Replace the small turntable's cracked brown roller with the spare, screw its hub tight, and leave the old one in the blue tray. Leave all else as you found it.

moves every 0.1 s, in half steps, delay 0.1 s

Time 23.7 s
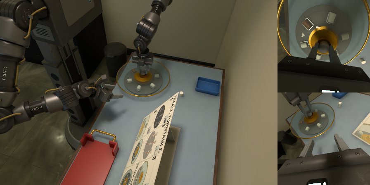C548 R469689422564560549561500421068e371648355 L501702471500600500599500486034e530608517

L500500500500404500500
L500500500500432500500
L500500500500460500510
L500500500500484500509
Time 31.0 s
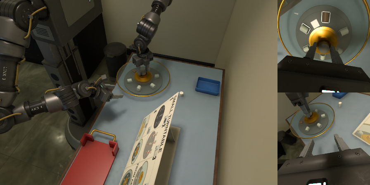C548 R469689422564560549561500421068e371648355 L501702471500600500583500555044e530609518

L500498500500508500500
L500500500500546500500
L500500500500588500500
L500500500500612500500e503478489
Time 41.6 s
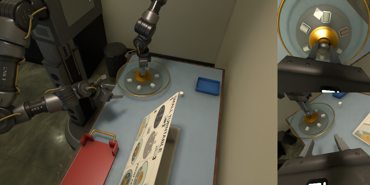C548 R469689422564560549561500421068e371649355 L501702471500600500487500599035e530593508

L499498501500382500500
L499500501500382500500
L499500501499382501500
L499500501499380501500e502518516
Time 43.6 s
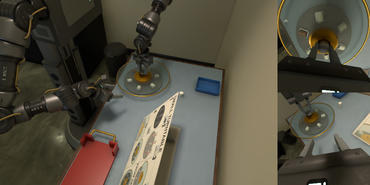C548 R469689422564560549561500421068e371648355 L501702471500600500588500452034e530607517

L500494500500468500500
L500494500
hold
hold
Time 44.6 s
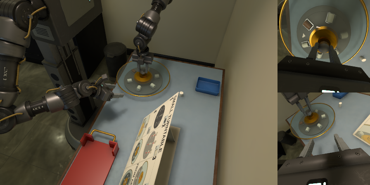C548 R471689424564560549561500421068e372649355 L501699470500600500596500473034e531605517

R553500584 L547448534e521448548
R557502594 L576462551e523456575
R558504595500498500500 L593490562e519470587
R557508594 L602510567
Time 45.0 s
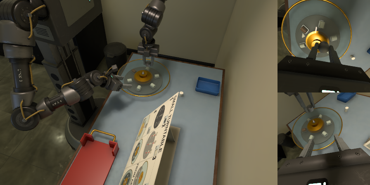C548 R482690443563560549561500421068e389664370 L514691479500600500596500473034e535596529

R557510594 L603518569
R554514591 L599526567
R553516589 L597534566
R544514576 L587552559
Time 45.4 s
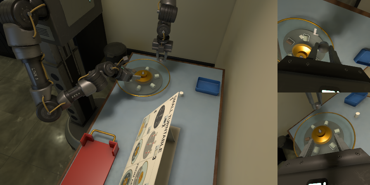C548 R494692461563560550562500421068e402671386 L534696492500600500596500473034e536597545

R532512556 L575572549
R519506529 L547590532
L523592514e490554487
L503572503
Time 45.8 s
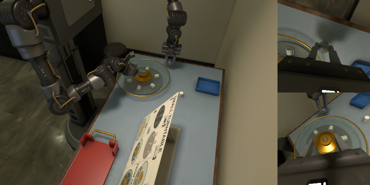C548 R498694469563560549562500421068e406674393 L544710499499600500596501473034e534603548

L499544499
L497520497
R499500501 L499512499500500500513
hold
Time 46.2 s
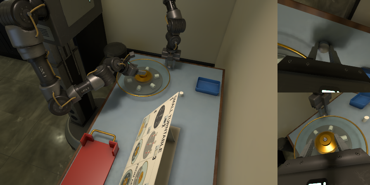C548 R498694468563560549562500421068e406674393 L544718499500600500596500473034e533610545

hold
hold
hold
hold
R514514511 L500486500
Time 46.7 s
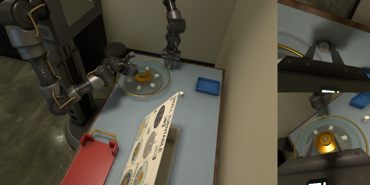C548 R498694468563560549562500421068e406674393 L544719499500600500596500473047e533610545

R526530519 L500470500
R527542521 L501452501
R519544512 L504446504
R509538505 L510448507
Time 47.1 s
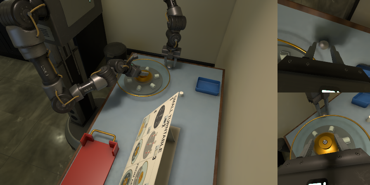C548 R503701472563560550562500421068e408675398 L545711500500600500596500474047e534605548

R501528501 L511460508500508500500
R499516499 L509478505500546500500e506470500
R499508499500500500468 L504492501500588500500e505470489
L500500500500614500500e505472483
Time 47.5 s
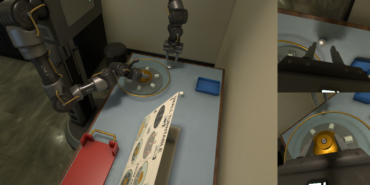C548 R503705472563560549562500421068e407675399 L546706501500600500590500456047e535601549

R500500500 L500500500500620500500
L500500500500622500500e501492496
L500498500500624500500e500500500
L499500501500620500500
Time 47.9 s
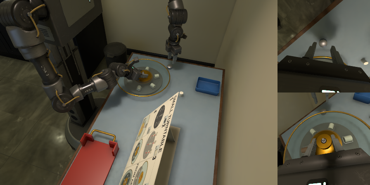C548 R503705472563560549562500421048e407675399 L546706501500600500520500402047e536597547

L500500500500622500500e500500497
L500500500500622500500
L499500501500622500500e499506504
L500500500499622499500
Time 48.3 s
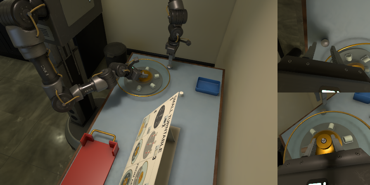C548 R503705472563560549562500421048e407675399 L546706501500600500451500413047e536596546

L500500500499622499500e500506503
L500500500500622500500e500500500
L499500501500614500500e499506507
L500500500500574500500
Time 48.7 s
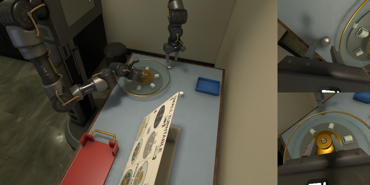C548 R503705472563560549562500421048e407675399 L546706501500600500403500477047e536597546

L500500500500532500500
hold
hold
R499486501
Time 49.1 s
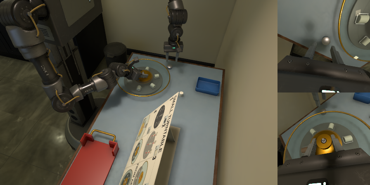C548 R503705472563560549562500421048e407675399 L546706501500600500400500501047e535597546

R499472501
R501444501e513496496
R497422497e517494491
R484418479
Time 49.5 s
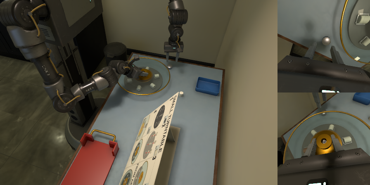C548 R503698472562561549562500421048e409674398 L547706501500600500400500500047e536597546

R465426455 L494498500499502499500
R452448432 L480496495492508503500
R446466420 L463492489485514507493
R442484416 L445490486479520510500
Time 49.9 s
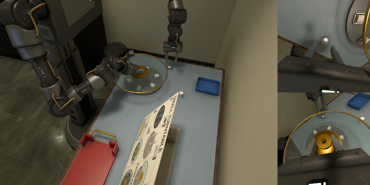C548 R495689461562561549562501421048e405671386 L544706500498600495400498505047e535597550

R439486419 L435490484473526510500
R439490419 L428490483471528513500
R439492419 L428490483469528515500
R442490416 L426490482469528515500
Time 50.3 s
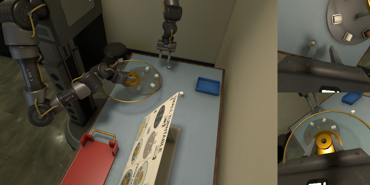C548 R484689447562560550562500422048e395666374 L532704497489597481403493521040e534597557

R439490414 L425492483469528515500
R439490416 L425492483469528515500
R439492416 L426494484469528515500
R439490419 L428494486468528513500
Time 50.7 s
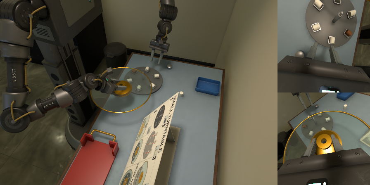C548 R472688431562560550562501422048e379656361 L518702493474590465409490541040e532601566

R443492421 L428494486469526512500
R449492432 L426496484471528513500
R459492444 L425498486469528515500
R475492468 L426498487469528515500
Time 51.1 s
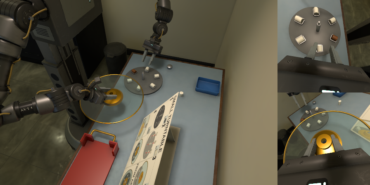C548 R461688415563560550562500422048e362640350 L502702490457577453421493561040e529607571

L429498490471526513500
L439498491475524512500
L453498494480518509500e498516490
L473498496489510506500
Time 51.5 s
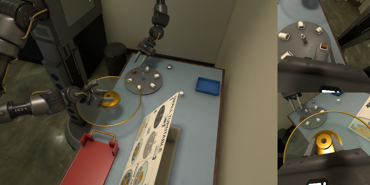C548 R460688414563560549562500421048e361638349 L490701488444565449432499574040e528613571

L487500499
hold
hold
hold
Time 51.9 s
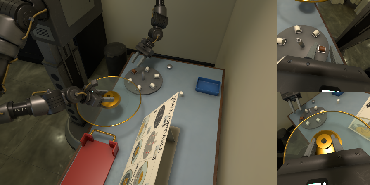C548 R460688413563560549562500421048e361638349 L488701488442563449434500575040e528613570

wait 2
R497492500
hold
R496492501
hold
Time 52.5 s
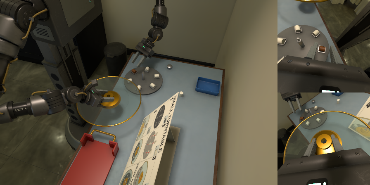C548 R460688414563560549562500421048e361638349 L488701488442563449433500575040e528613570

hold
hold
L490516493
L480532486
R499492499503500497500 L479542488
